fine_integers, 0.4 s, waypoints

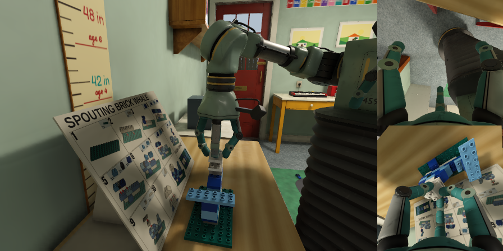R 556 -130 145, 1 -3 -100, 99 -16 1, 20, tips 0 -23 146, 5 3 139, -21 13 146. L 345 114 276, 0 0 -100, 10 -100 0, 142, tips 0 82 147, 71 -41 147, -71 -41 147. Base. Camera 806 230 334, -43 -86 -27, -90 44 0
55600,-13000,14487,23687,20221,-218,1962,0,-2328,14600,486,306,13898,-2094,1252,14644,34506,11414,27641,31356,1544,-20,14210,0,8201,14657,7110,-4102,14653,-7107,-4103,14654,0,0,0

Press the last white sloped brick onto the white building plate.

55594,-13185,13287,23691,20238,-174,410,100,-908,13992,525,303,13867,-797,-613,13689,34526,11396,27640,31344,1543,-32,14210,0,8202,14656,7111,-4103,14652,-7110,-4105,14652,-4,10,0
